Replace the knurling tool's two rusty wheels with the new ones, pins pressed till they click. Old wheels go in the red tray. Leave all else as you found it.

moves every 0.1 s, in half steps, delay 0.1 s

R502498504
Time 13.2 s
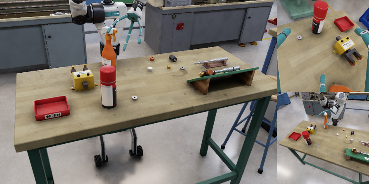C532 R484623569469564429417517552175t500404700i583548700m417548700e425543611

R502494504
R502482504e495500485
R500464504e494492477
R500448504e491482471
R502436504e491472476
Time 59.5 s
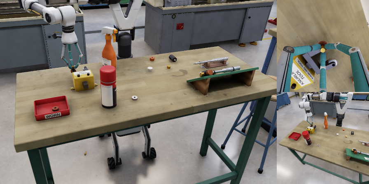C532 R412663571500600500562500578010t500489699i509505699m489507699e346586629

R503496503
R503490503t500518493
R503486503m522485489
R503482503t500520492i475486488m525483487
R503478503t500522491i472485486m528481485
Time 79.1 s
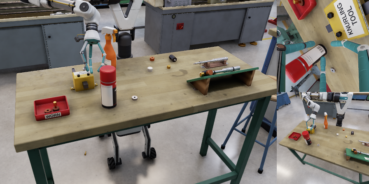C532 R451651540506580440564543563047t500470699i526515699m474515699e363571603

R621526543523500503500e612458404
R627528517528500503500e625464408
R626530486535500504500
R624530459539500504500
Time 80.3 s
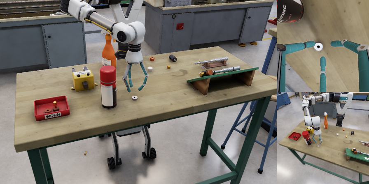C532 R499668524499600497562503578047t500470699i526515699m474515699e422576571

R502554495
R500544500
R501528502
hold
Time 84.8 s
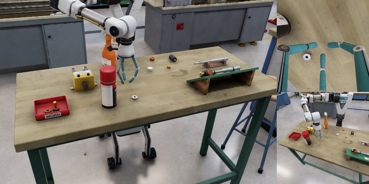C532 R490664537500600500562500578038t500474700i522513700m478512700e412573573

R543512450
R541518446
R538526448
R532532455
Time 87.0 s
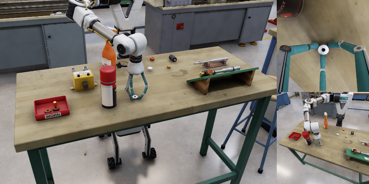C532 R500678521500600500562500578028t500482700i519511699m482511700e428583570

Rt500503499i496497499m504497499
R502498504t500507497i491494496m509494496
R501484506t500510495i485491494m515491494
R497468512t500511496
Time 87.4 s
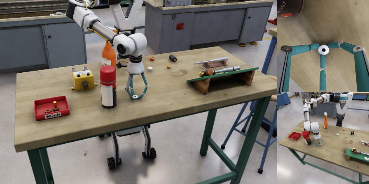C532 R500678521500600500562500578025t500483699i517510699m483510699e428583570

R484450536m514493495
R467442563t500510497
R449442585e409456518
R432446597i486493495e399454524
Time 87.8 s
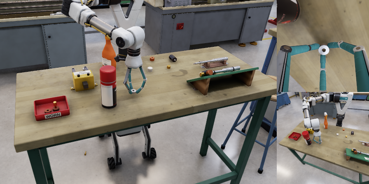C532 R496670529500600499562501578024t500484699i517510699m483510699e419577571

R420454598
R413458597
R406462592
R399464588
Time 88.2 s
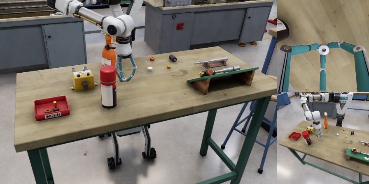C532 R481663545500600499562501578025t500484699i517510699m483510699e400571577

R393468584
R393470582
R390474577
R388478573
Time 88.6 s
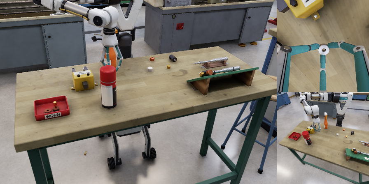C532 R462658558500600499562500578024t500484699i517510699m483510699e380571588

R385482570
R384486569
R381490566
R379496562
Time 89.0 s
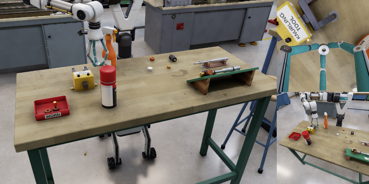C532 R442656569500600499562500578024t500484699i517510699m483510699e361576605

R380506559
R380514555
R384528549
R391538541t500509498i485493495m515493495
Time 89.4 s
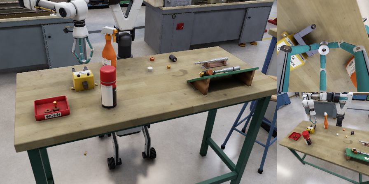C532 R424657578501600499562500578024t500484699i517510699m483510699e349583621

R414548524e466546599
R441550505e482532561
R474542488
R496532478
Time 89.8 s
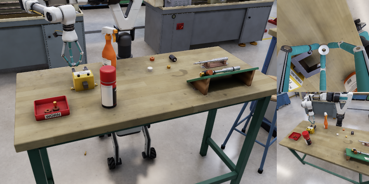C532 R410665581501600500562500578024t500484699i517510699m483510699e343591638

R509516476
R511504480
R510498482500502500500
R508498488
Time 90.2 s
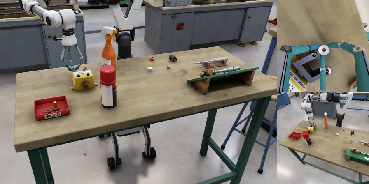C532 R410669576500600500563500578024t500484699i517510699m483510699e344589634

R506498493
hold
hold
hold
R503496492
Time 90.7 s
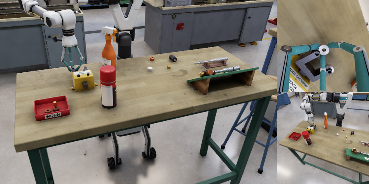C532 R411669575500600500563500578024t500484699i517510699m483510699e344589633

R504496480
R507496477
R508498479
R508498488
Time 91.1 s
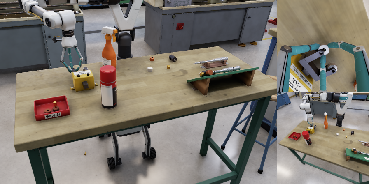C532 R412669572500600500563500578025t500484699i517510699m483510699e345587630

R506496493
R505496497
hold
hold
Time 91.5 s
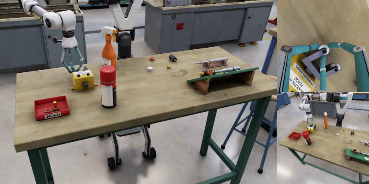C532 R412669570500600500563500578025t500484699i517511699m483510699e346587628

R503498501t500506498i489495496m512495496
Rt500502499i496498499m504498499
R503500501t500499500i501500500m499500500
Rt500498500m498500500
Rt500498500i501501500m498501500
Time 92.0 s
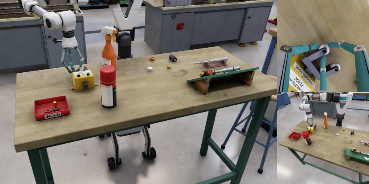C532 R412669570500600500563500578027t500483699i520511699m483511699e346587628

R502494504t500498500i501501500m498501500
R502480504t500493500i504503500m495503500
R501462502t500498500i498499500m501499500
R501444493t500503500i495497499m505497499
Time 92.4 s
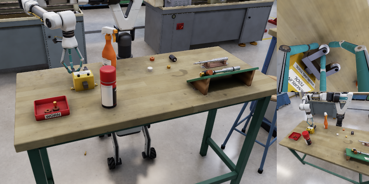C532 R412668570500600500563500578036t500478699i522513699m479513699e346587629

R500434480t500510498i489493497m511493497
R498436448t500500501i498499500m501499500
R497446418t500497501
R496460390
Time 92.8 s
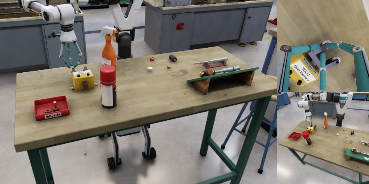C532 R412658565500600500563500578022t500482699i515509698m485509698e348584624

R495472375m498501501
R495480368e550464422
R495486368e555464422
R495490368e561466422
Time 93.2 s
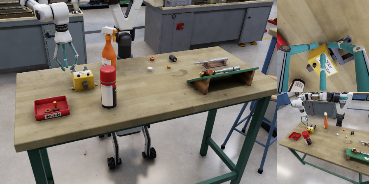C532 R411653543500600501563499578028t500480700i517510699m482510699e356578611

R496492366e567476421
R496496367e575482419
R496500367e582488420
R495506368
